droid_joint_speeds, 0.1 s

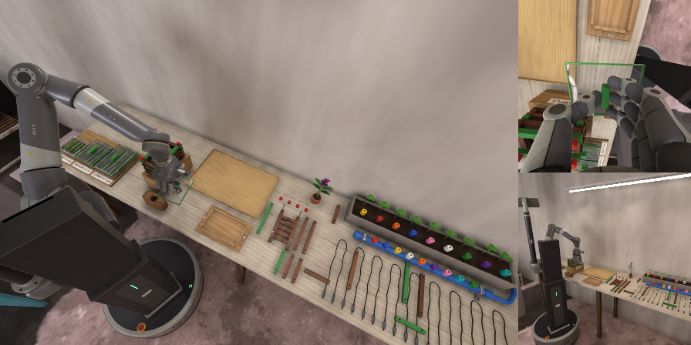R joints 26 52 -90 134 -97 -77 -68, 12 -367 234, 1 -1 -100, -45 89 -1, 9, tips 0 -16 175, 30 13 177, 0 17 178, -30 13 177. Torso joints 836. Base. Camera -623 -224 1139, 40 -43 -81, -67 -74 6

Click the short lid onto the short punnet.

[-0.53, -0.29, -0.72, -0.23, -0.46, -0.55, 0.53, 1.00, 0.000, -0.008, 0.014, 0.000, 0.000, 0.000, 0.000, 0.000, 0.000, 0.000, 0.000, 0.000, 0.000, 0.000, 0.000, 0.00]
